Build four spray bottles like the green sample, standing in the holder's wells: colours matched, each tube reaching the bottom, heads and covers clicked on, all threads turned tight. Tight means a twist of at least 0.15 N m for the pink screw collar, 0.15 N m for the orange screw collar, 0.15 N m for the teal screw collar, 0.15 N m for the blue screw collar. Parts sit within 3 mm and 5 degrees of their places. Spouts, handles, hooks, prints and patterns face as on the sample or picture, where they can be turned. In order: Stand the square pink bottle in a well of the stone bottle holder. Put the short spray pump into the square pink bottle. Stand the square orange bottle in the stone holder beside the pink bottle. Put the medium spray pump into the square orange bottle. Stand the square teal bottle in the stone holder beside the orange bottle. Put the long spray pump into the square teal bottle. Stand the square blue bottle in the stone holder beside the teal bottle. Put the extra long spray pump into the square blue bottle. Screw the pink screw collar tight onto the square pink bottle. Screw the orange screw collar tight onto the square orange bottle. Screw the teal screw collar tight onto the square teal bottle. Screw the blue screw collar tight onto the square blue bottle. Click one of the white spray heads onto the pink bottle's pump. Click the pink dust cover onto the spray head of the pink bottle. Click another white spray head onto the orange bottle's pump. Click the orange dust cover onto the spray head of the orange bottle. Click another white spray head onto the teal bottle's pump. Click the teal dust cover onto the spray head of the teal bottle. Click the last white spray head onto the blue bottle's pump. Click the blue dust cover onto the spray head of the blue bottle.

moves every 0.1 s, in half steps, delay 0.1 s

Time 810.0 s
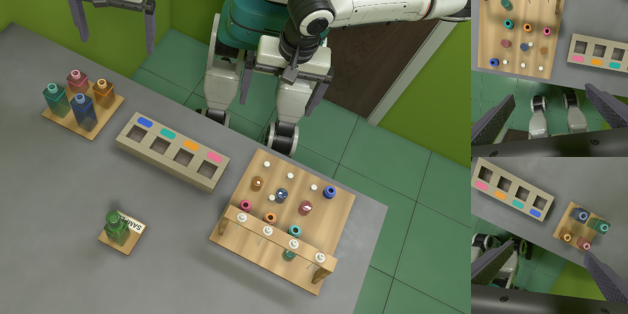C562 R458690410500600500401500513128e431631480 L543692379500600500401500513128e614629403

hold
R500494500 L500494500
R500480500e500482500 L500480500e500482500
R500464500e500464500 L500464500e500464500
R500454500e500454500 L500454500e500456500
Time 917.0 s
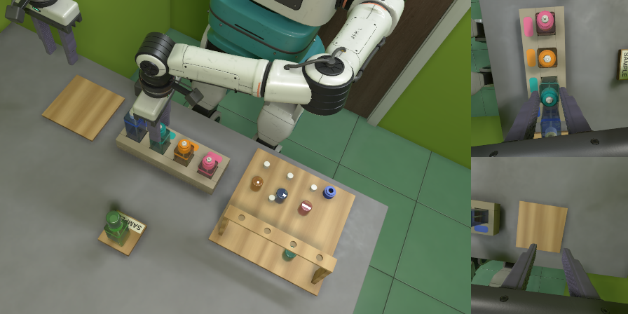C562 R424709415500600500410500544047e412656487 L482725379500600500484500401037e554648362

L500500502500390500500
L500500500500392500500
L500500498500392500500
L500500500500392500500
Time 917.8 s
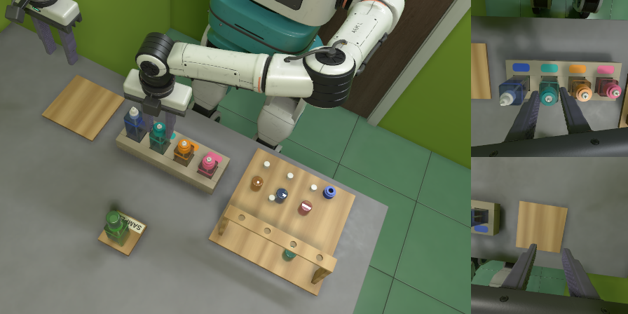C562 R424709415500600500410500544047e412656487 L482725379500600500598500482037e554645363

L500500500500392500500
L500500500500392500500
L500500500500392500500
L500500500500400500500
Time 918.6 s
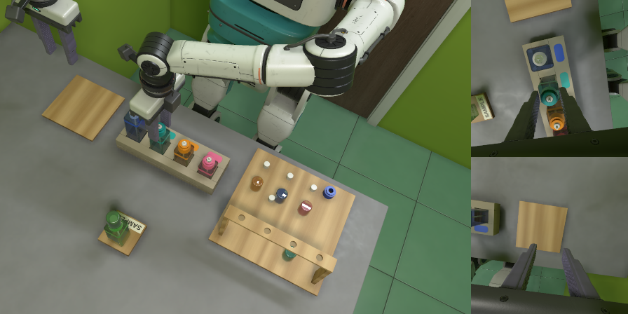C562 R424709415500600500410500544047e412656487 L482725379500600500551500586037e553639365

L500500500
hold
hold
hold
hold
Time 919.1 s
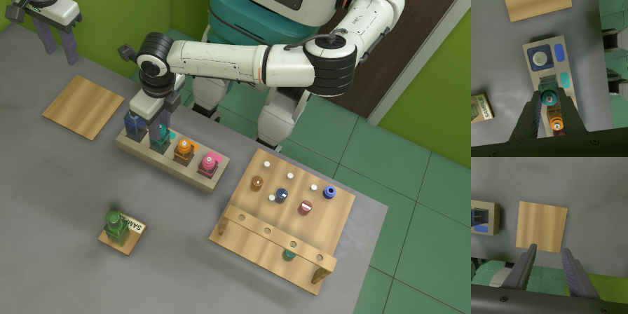C562 R424709415500600500410500544047e412656487 L482725379500600500551500586029e553639365

L500500500500508500500
L500500500500546500500
L500500500500588500490
L500500500500606500500
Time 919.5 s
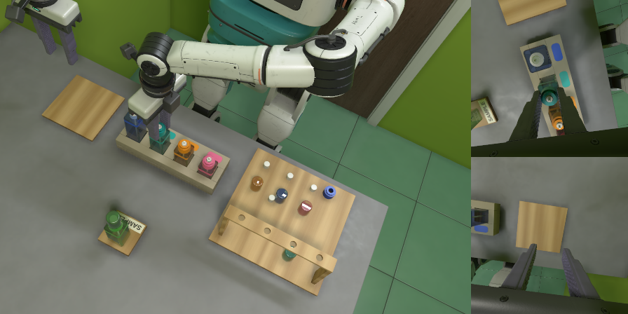C562 R424709415500600500410500544047e412656487 L482725379500600500564500577029e553640365

L500500500500608500500
L500500500500608500500
L500500500500610500500
L500500500500610500500
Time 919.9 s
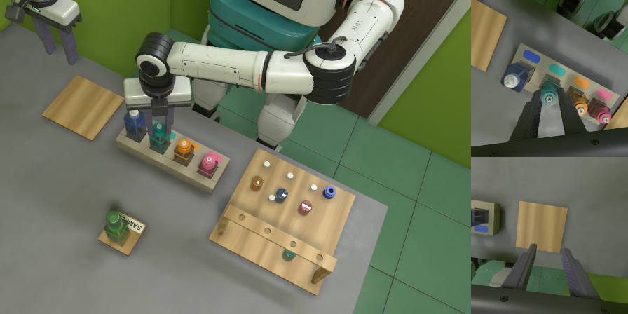C562 R424709415500600500410500544047e412656487 L481726379500600500600500507029e554643364

L502500500500610500500
L502500500498610500500
L502502500498610500500
L500502498500610498500
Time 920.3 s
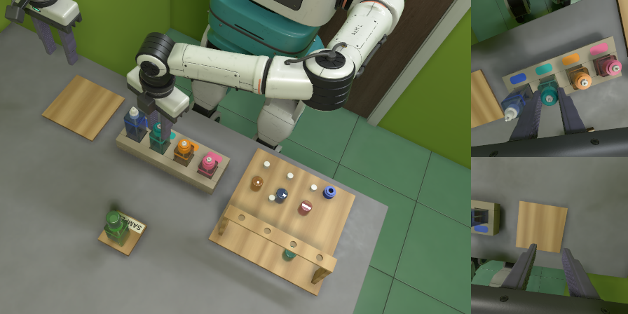C562 R424709415500600500410500544047e412656487 L481726379499600500572501431029e554646363

L500500498500608498500
L500500498498608500500e500502500
L502500500498610500500
L502500498498610500500
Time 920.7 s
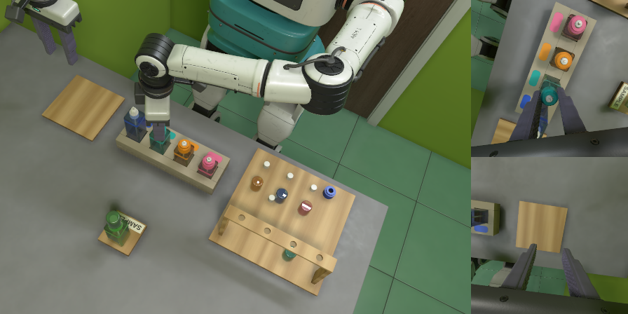C562 R424709415500600500410500544047e412656487 L481726379500600500487500401029e554649362

L500500498498610500500
L500500498500610500500
L500500498498610500500
L500500500498610500500
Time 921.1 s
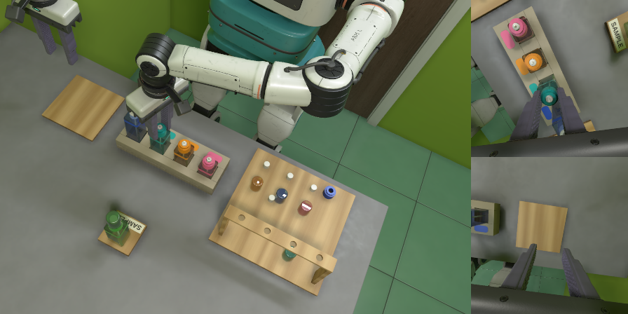C562 R424709415500600500410500544047e412656487 L482726379500600501424500435029e555650362

L500500500498610500500
L500502500500610500500
L500502498500608500500
L500500500500608500500
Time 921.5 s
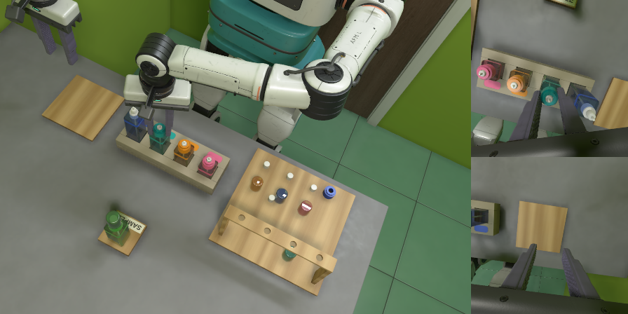C562 R424709415500600500410500544047e412656487 L482726379500600500403500523029e555652362

L500500500498610500500
L500500500498610500500
L500500500500610500500
L500500500500610500500
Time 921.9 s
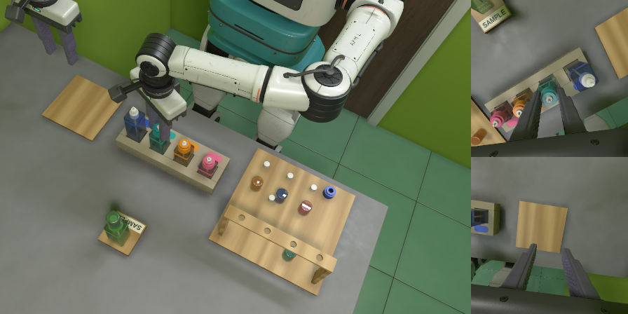C562 R424709415500600500410500544047e412656487 L481726379500600500442500582029e555653362

L500500500500602500500e496498501
L500500500498564500500
hold
hold
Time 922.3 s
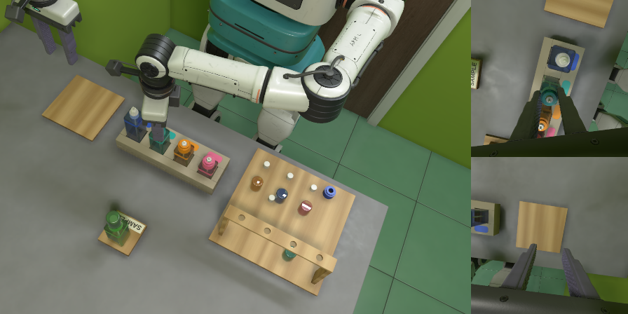C562 R424709415500600500410500544047e412656487 L481726379500600500507500600029e555653362

hold
L500500498500500500510
L500500498500500500508
hold
L500500500
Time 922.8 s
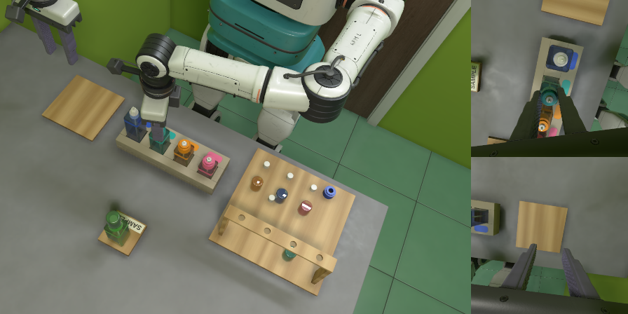C562 R424709415500600500410500544047e412656487 L481726379499600500508500600035e555654361

L500500502500478500500
L500500502500440500500
L500500500500416498500
L500500500500408498500
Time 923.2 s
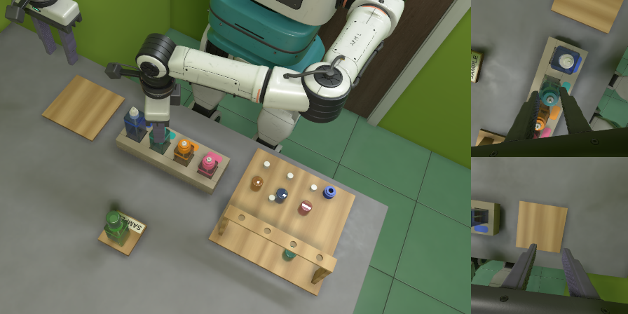C562 R424709415500600500410500544047e412656487 L481726379499600500487500599037e555653362

L500500500500406500500
L500500500500404500500
L500500500500404500500
L500500500500406500500
